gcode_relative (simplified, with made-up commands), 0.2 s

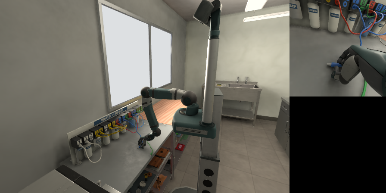R 471 0 -1, 29 38 -88, 80 -60 0, 6, tips 18 32 106, 18 62 107, 6 43 75. Base. Camera -6 1002 768, 37 -90 -25, -93 -37 -4

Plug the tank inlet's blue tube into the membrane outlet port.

G91 G1 X1.8 Y0.2 Z-0.4 A2.6 B-1.6 C-2.7 S5.6
